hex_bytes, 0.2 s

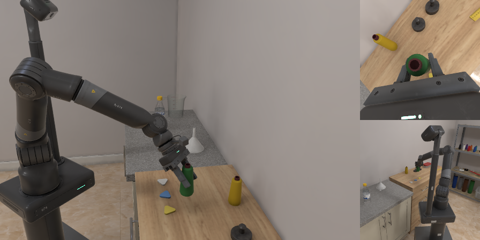R 48 572 835, 56 77 -30, -47 1 -88, 43. Camera 1579, 1 39 92, 100 -3 0

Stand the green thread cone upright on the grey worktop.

8A97F6736800800800A65
